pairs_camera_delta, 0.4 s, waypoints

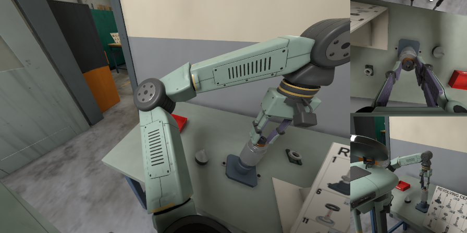R 270 62 359, 0 78 62, -96 -17 21, 33. Base. Camera 480, 0 -78 -62

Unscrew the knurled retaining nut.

position x=+0 y=+0 z=+0 rotation rx=+0.0 ry=+40.7 rz=+32.3
